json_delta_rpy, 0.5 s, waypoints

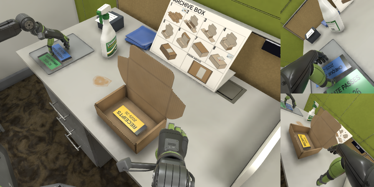R 505 -188 174, 17 18 -97, 68 69 25, 96, tips 15 -12 123, 21 106 124, 4 106 126, -13 107 122, -28 104 102. L 452 612 37, -1 0 -100, -99 -11 1, 69, tips 15 -5 124, 21 -89 126, 4 -88 125, -13 -89 122, -27 -90 109. Base. Camera 273 -398 781, 37 54 -76, 83 -56 1

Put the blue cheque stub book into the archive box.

{"right": {"position": {"x": -0.2, "y": 0.0, "z": 0.1}, "rotation": {"roll": -0.2, "pitch": -0.1, "yaw": 0.1}, "thumb": {"thumb_x": -0.2, "thumb_y": 0.2, "thumb_z": 0.3}, "index": {"index_x": -0.1, "index_y": -0.1, "index_z": 0.1}, "middle": {"middle_x": 0.1, "middle_y": 0.1, "middle_z": 0.1}, "ring": {"ring_x": 0.0, "ring_y": 0.2, "ring_z": -0.1}, "little": {"little_x": 0.2, "little_y": -0.5, "little_z": 0.1}}, "left": {"position": {"x": 0.2, "y": 0.0, "z": -20.2}, "rotation": {"roll": 0.4, "pitch": -0.2, "yaw": 0.1}, "thumb": {"thumb_x": -0.1, "thumb_y": -0.3, "thumb_z": 0.0}, "index": {"index_x": 0.0, "index_y": 1.3, "index_z": 0.0}, "middle": {"middle_x": -0.1, "middle_y": -0.2, "middle_z": 0.0}, "ring": {"ring_x": -0.1, "ring_y": -0.2, "ring_z": 0.0}, "little": {"little_x": -0.3, "little_y": -0.9, "little_z": 0.2}}, "base": {"forward": 0.0, "left": -0.1, "turn_left": 0.0}}
